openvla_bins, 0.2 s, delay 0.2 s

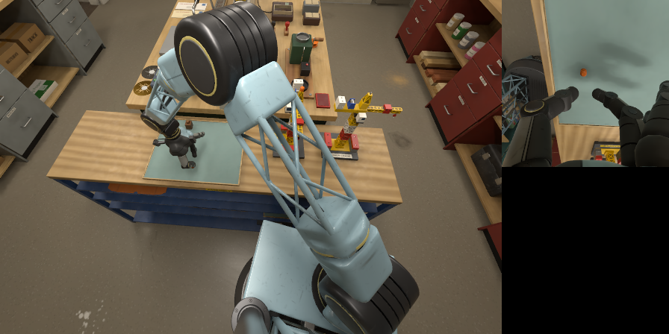R -254 -37 937, 16 47 87, 3 -88 47, 24, tips 0 -24 176, 30 125 157, 0 23 178, -30 123 158. Base. Camera 1698, 0 -49 -87

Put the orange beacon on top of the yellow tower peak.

127 129 129 128 128 128 40 128 128 128 128 128 128 128 128 128 128 128 128 128 128 128
